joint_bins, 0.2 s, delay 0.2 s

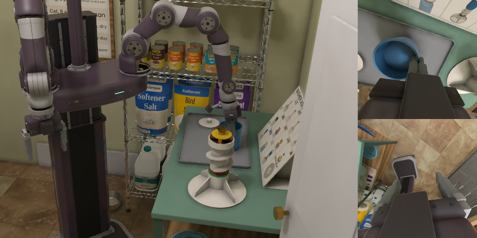R joints 16 4 35 119 0 22 -16, 320 -261 273, 0 0 -100, 0 -100 0, 94. L joints 57 43 41 82 7 4 -7, 283 527 100, 10 14 -99, 84 -55 1, 6. Torso joints 853. Base. Camera 1468 -553 968, -74 50 -46, 55 84 3

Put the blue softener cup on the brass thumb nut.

128 128 128 128 128 128 128 255 128 123 128 132 127 129 129 0 128 128 128 128
